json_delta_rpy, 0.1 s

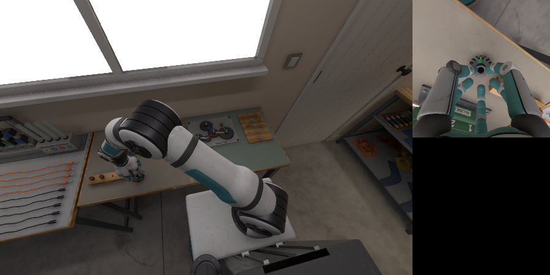R 390 481 54, 0 0 -100, 39 92 0, 35, tips 0 -26 147, 25 -8 147, 15 21 146, -15 20 147, -24 -8 147. Base. Head -12 56. Camera 11 175 854, 55 -12 -83, -21 -98 0

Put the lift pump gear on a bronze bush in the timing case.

{"arm": {"position": {"x": -0.2, "y": 0.2, "z": -8.2}, "grip": 0.23}}
